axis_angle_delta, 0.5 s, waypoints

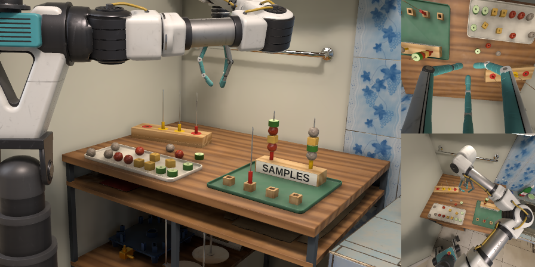R 479 -496 263, 1 0 -100, 89 45 1, 31, tips 0 -22 200, 19 11 199, -19 11 200. Base. Camera -1043 -327 501, 96 -7 -26, -7 -100 2

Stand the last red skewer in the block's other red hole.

position: -20.9 -5.3 -3.1; rotation: 0.05 0.09 -0.99 6.3; gripper: 3.1; thumb: 0.0 0.0 0.0; index: -0.1 -0.1 0.0; middle: 0.0 0.0 0.0
base: 0.0 0.0 0.0
